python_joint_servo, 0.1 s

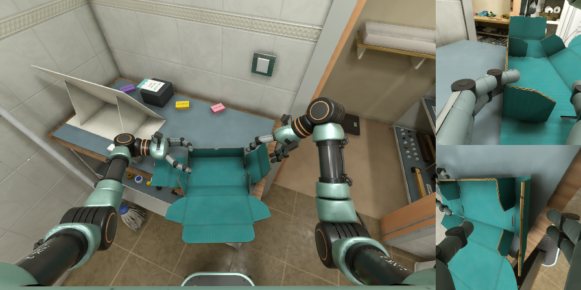R joints 22 8 100 45 -113 107, 510 -152 118, 5 55 -84, 6 -84 -54, 93, tips 0 -54 145, 12 55 146, -12 58 146. L joints 29 10 50 89 -93 -11, 558 98 68, 3 -99 -16, -100 -3 -1, 74, tips 0 88 138, 12 5 137, -12 -11 148. Torso joints 742. Base. Head 0 52. Camera 123 -1 657, 62 0 -79, 0 -100 0
right.servo_j([0.388, 0.142, 1.750, 0.788, -1.974, 1.862])
right.gripper.move(0.093)
right.move_thumb(0.000, -0.054, 0.145)
right.move_index(0.012, 0.055, 0.146)
right.move_middle(-0.012, 0.058, 0.146)
left.servo_j([0.505, 0.170, 0.881, 1.550, -1.619, -0.200])
left.gripper.move(0.074)
left.move_thumb(0.000, 0.088, 0.138)
left.move_index(0.012, 0.005, 0.137)
left.move_middle(-0.012, -0.011, 0.148)
torso.move(0.742)
base.move(0.000, 0.000, 0.000)
head.move(-0.002, 0.908)

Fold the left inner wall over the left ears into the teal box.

right.servo_j([0.390, 0.174, 1.661, 0.718, -1.972, 1.791])
right.gripper.move(0.090)
right.move_index(0.012, 0.053, 0.147)
right.move_middle(-0.012, 0.054, 0.146)
left.servo_j([0.508, 0.167, 0.821, 1.528, -1.620, -0.221])
left.gripper.move(0.070)
left.move_thumb(0.000, 0.088, 0.137)
left.move_index(0.012, -0.003, 0.142)
left.move_middle(-0.012, 0.003, 0.142)
torso.move(0.741)
